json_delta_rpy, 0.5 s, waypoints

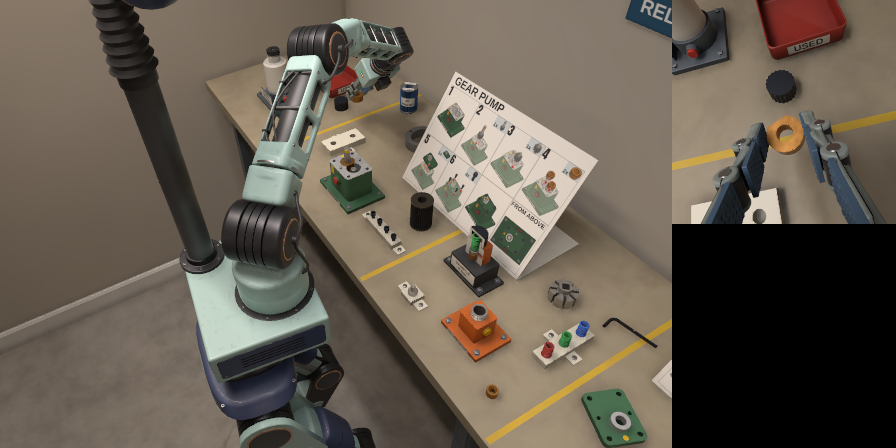R 466 618 973, -10 64 -76, 99 15 -1, 35. Base. Camera -48 -648 1805, 22 67 -71, 93 -37 -6

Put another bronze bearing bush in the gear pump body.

{"arm": {"position": {"x": -35.5, "y": -80.4, "z": 77.0}, "rotation": {"roll": -0.5, "pitch": 0.3, "yaw": -7.0}, "grip": 0.15}, "base": {"forward": -0.2, "left": 0.1, "turn_left": 0.0}}
